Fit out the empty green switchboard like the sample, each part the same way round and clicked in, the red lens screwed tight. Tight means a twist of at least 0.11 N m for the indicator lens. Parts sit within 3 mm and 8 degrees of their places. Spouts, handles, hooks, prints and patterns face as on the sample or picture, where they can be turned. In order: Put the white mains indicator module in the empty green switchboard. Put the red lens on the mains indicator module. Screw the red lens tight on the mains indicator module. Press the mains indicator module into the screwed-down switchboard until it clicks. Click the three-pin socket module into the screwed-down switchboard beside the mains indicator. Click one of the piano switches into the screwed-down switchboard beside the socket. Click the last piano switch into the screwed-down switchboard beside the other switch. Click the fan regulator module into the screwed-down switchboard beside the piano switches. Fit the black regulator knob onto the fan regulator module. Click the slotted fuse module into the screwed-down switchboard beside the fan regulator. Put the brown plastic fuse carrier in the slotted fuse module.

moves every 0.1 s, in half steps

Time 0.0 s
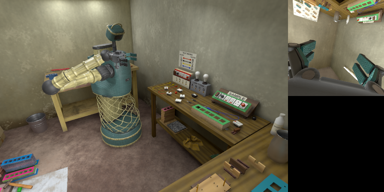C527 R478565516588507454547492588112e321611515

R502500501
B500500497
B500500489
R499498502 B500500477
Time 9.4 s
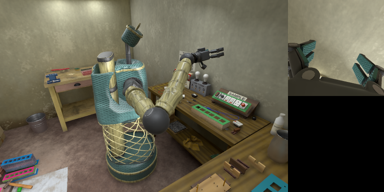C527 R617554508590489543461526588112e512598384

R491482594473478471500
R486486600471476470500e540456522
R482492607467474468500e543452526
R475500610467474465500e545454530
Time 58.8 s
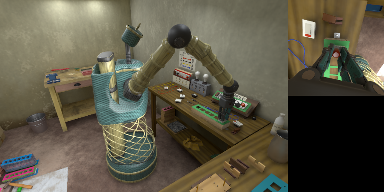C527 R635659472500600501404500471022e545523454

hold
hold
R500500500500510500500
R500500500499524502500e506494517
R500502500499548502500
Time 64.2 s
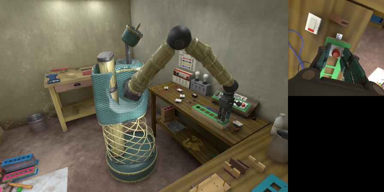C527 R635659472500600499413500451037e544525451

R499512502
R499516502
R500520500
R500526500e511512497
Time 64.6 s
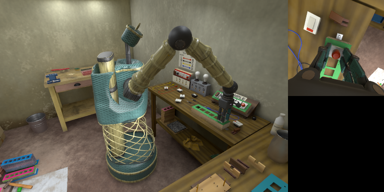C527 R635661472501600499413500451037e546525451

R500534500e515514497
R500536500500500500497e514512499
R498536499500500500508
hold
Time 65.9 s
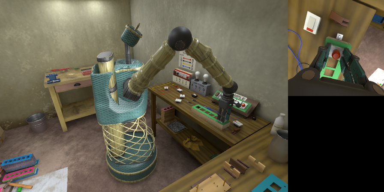C527 R635661472501600499413500451037e546526450

R500500500
R500488500
R499480502
R499484502e493494496
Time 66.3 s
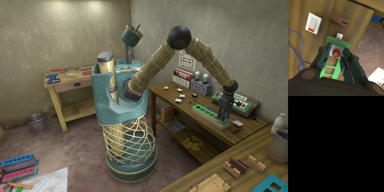C527 R635659472501600499413500451036e544525451

hold
hold
hold
R499498502
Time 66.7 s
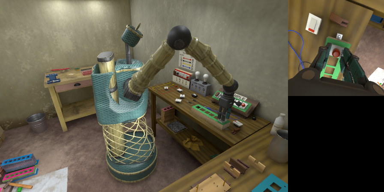C527 R635658472501600499413500452036e544525450

R499496502
R500488500
R498478503501498498500
R493470512500490496500
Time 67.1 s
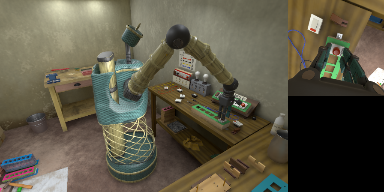C527 R635656472501600500413501451036e542524450

R484474525503480490536
R471486548505462482500e455490470
R457496568505446475500e448492466
R444500588504438472500e448488473
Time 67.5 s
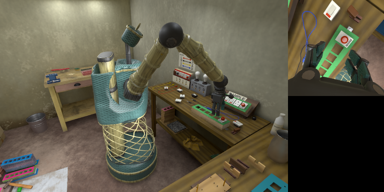C527 R627653484516599505435514426072e533521445

R436498602503436474500e457486483
R433498607499434481500e472488493
R432500604493434487500e487494502
R433502603491434491500
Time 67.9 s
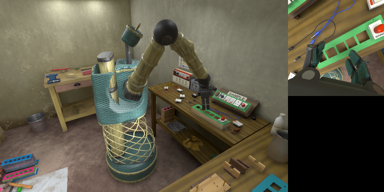C527 R613652507524596513481518403072e526518445

R433500607491434495500
R432500606490434497500e520504509
R432502604490434497500e525506509
R432502604492434498500e532508516
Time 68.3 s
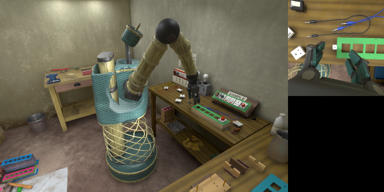C527 R598652530521596517530510405072e529517449

R432500604491434500500e542510523
R432500604484432505500e557512537
R434502601479434509500e569514552
R440504595478436515500
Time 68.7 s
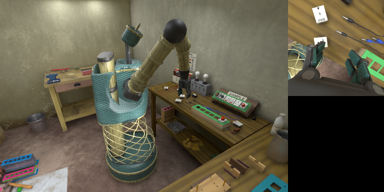C527 R585652550512599512568501427072e540518459

R447506583478440515500
R462512559482454513500
R476518535488470509500
R489522515494484506500
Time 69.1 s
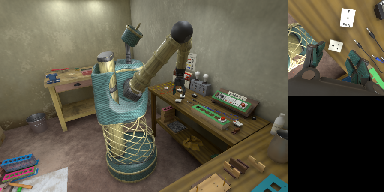C527 R575655563501600500590499456072e552520473

R497526505
R499524502
R499518502e513508505
R500510500
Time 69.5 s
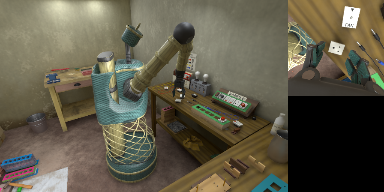C527 R575660564500600500590500457072e556522477

hold
R500500500
hold
hold
R502504501
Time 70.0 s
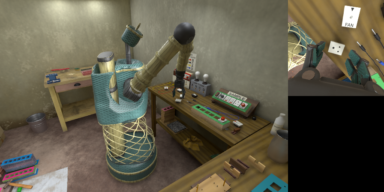C527 R575660564500600500590500457072e556522477

R501508503
R501518503
R499528502
R499534502
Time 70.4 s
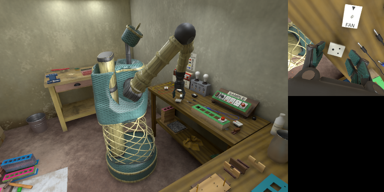C527 R575664564500600500590500457072e558523480

R500534500
R500522500
R500510500e508506502
R500504500
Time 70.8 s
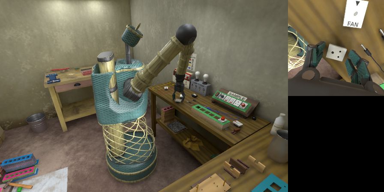C527 R576669564500600500590500457072e561524483

hold
hold
R499500502500500500465
hold
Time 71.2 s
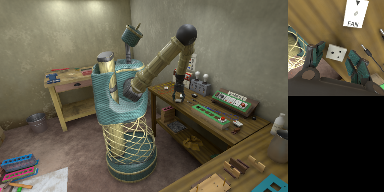C527 R576670564500600500590500457072e561525483

hold
hold
hold
hold
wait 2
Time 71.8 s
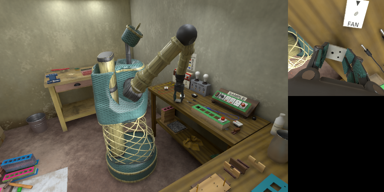C527 R576670564500600500590500457052e561525483

R500490500
R501478498501502498500
R504452493502508497500
R512430484504516493500e444472448
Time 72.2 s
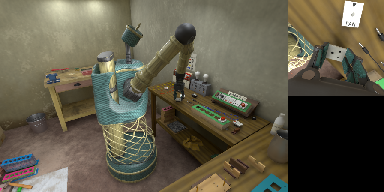C527 R576664563501600501589499454052e557522480

R525428464508534486500e422462438
R538440444513550480500
R550462427514560478500
R557484415514566478500
